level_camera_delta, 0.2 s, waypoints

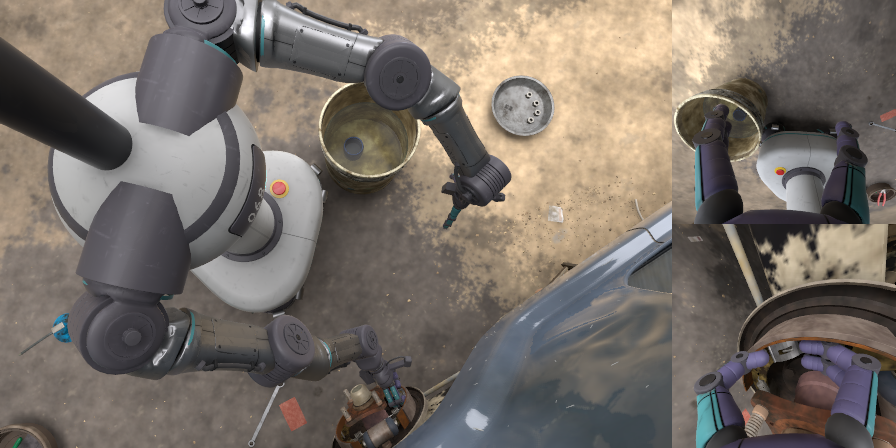R 145 909 -242, 55 48 -68, -3 -81 -59, 23, tips 0 -17 84, 8 17 85, -8 18 86. L 234 798 150, 0 100 0, -23 0 -97, 83, tips 0 50 96, 8 -49 97, -8 -49 97. Camera 1272, 1 99 13, 100 -1 0

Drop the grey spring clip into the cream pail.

R500500499499501501496t500503498i500497498m500497498 L500500500
